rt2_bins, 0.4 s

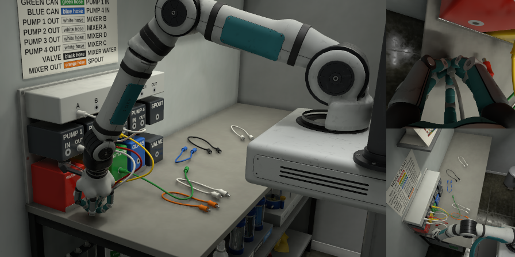R 702 14 32, 33 -26 -91, -62 -78 -1, 14, tips 0 -13 146, 13 -4 147, 9 12 147, -11 13 146, -13 -4 146. Base. Camera -108 931 641, 45 -84 -29, -88 -48 3

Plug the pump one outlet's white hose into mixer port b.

0 111 170 159 119 116 141 254 128 133 124 121 130 121 124 123 122 132 123 123 134 131 123 128 128 128
